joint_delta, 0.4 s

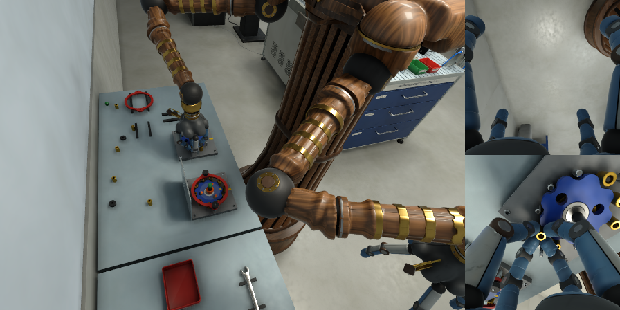R joints 39 86 -120 128 67 -69 -76, 466 -113 902, 0 0 -100, -98 18 0, 13, tips 0 -19 180, 15 1 178, -5 14 177, -17 -4 179. L joints 16 75 82 126 -82 -106 -20, 212 687 1110, 0 0 -100, 50 -87 0, 195, tips 0 110 179, 110 0 179, 0 -110 179, -110 0 179. Torso joints 423. Base. Camera 744 600 1763, -37 -53 -77, -87 48 9

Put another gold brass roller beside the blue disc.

R502506507507507496502512t500496499i506499500m503507501r494503500 B500500500
